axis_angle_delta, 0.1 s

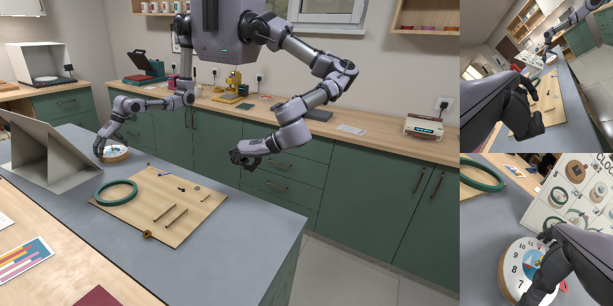R 498 -257 915, 0 0 -100, 100 6 0, 96, tips 15 -25 117, 27 111 121, 5 113 121, -16 108 121, -39 100 104. L 380 381 1023, 14 -31 -94, -40 85 -34, 10, tips 15 -29 108, 22 -64 109, 5 -44 74, -11 -40 66, -27 -38 59. Base. Camera 976 811 1453, -70 -55 -46, -63 78 2

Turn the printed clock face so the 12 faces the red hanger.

right position: -0.1 0.0 -0.1; rotation: 0.00 0.00 -1.00 6.0; thumb: 0.0 0.2 0.1; index: 0.0 -0.4 0.1; middle: 0.0 -0.3 0.1; ring: 0.0 0.0 0.0; little: -0.1 0.3 -0.1
left position: 0.0 0.0 0.0; gripper: 1.0; thumb: 0.0 0.0 0.0; index: 0.0 0.1 0.0; middle: 0.0 0.0 0.0; ring: 0.0 0.1 0.0; little: 0.0 0.0 0.0
base: 0.0 0.0 0.0
